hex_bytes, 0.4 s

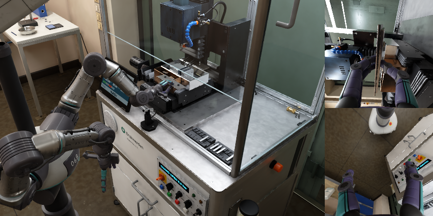R -183 706 655, 0 100 0, 11 0 99, 83, tips 0 -50 96, 8 49 97, -8 49 97. L 26 644 1127, 75 0 66, -1 100 0, 1, tips 0 6 95, 8 -6 97, -8 -6 97. Camera 849, -1 56 83, 100 2 0

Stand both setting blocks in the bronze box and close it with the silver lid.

8008008008008008000008008008008008008008008008004217F09DA7FA7DA7FFFFF800800800800800800800800800
